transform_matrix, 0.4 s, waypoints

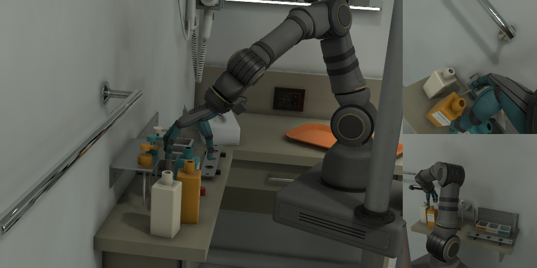R 277 407 151, -1 0 -100, 86 52 0, 72, tips 13 -3 104, 18 82 105, 3 81 105. Base. Camera -360 1397 571, 50 -81 -30, -84 -54 5
matrix: -0.515 0.857 -0.006 0.277 0.857 0.515 0.001 0.407 0.004 -0.005 -1.000 0.151; gripper: 0.072; thumb: 0.013 -0.003 0.104; index: 0.018 0.082 0.105; middle: 0.003 0.081 0.105
base: 0.000 0.000 0.000

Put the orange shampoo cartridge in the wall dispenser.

matrix: -0.515 0.857 0.006 0.277 0.857 0.515 -0.005 0.407 -0.007 0.002 -1.000 0.131; gripper: 0.060; thumb: 0.013 0.003 0.104; index: 0.018 0.075 0.105; middle: 0.003 0.077 0.105
